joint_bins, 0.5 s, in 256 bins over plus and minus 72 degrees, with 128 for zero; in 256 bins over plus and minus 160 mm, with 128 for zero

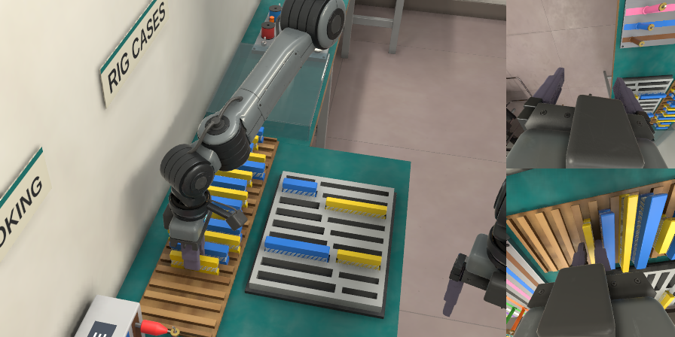R joints 2 -4 9 71 14 -72 51, 410 -289 44, 0 0 -100, -96 -27 0, 18. L joints 3 0 -5 99 -1 -102 6, 449 209 228, 0 0 -100, 0 -100 0, 94. Torso joints 685. Base. Camera 1081 187 953, -67 -36 -65, -48 88 1

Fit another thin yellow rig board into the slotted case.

128 128 128 127 128 129 128 0 128 128 128 128 128 128 128 255 128 128 128 128
